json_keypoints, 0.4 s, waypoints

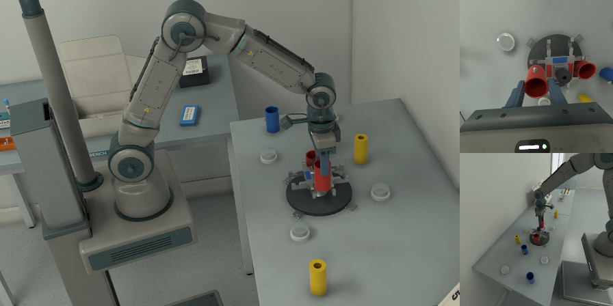R 520 -151 1001, 0 0 -100, 20 98 0, 43. Base. Camera 30 -1281 1976, 17 78 -60, 95 -30 -11
{"arm": {"points": [520.1, -150.6, 1121.2, 513.7, -181.8, 1001.3, 526.1, -120.0, 1001.1]}, "base": [0.0, 0.0, 0.000]}

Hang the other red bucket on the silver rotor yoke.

{"arm": {"points": [520.1, -150.2, 1091.2, 514.8, -176.7, 971.3, 525.0, -124.7, 971.1]}}
